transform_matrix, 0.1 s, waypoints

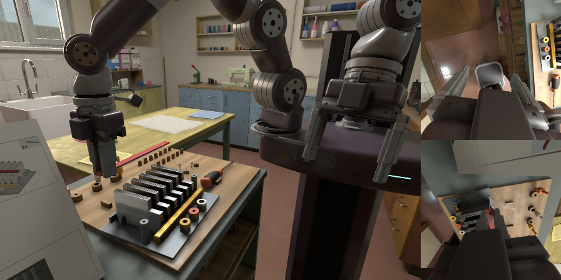R 388 -464 148, 0 0 -100, -1 -100 0, 17. L 289 -39 214, 27 -11 -96, -40 -92 -1, 94. Base. Camera 678 -71 365, -84 -43 -33, -46 89 1
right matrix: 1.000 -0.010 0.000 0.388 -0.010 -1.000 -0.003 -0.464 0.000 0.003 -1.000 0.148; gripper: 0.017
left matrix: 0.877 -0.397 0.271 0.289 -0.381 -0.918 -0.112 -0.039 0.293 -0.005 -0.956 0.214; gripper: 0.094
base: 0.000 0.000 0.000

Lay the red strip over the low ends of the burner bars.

right matrix: 0.999 -0.041 -0.004 0.397 -0.041 -0.999 -0.004 -0.414 -0.004 0.004 -1.000 0.168; gripper: 0.000
left matrix: 0.879 -0.394 0.266 0.288 -0.379 -0.919 -0.109 -0.039 0.288 -0.005 -0.958 0.214
base: 0.001 0.000 -0.001
